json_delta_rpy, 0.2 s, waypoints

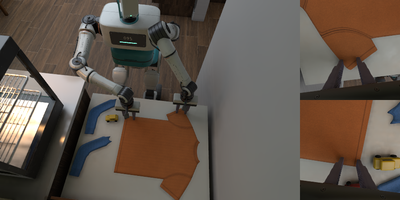R 495 47 745, 0 0 -100, 1 -100 0, 40. L 421 351 749, 0 0 -100, 1 -100 0, 40. Base. Camera 979 208 1829, -49 -4 -87, -11 99 1

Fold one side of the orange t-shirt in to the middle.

{"right": {"position": {"x": 0.0, "y": 0.0, "z": -4.9}, "rotation": {"roll": 0.0, "pitch": 0.1, "yaw": 0.0}}, "left": {"position": {"x": 0.1, "y": 0.0, "z": -1.4}}, "base": {"forward": -0.1, "left": 0.0, "turn_left": 0.0}}
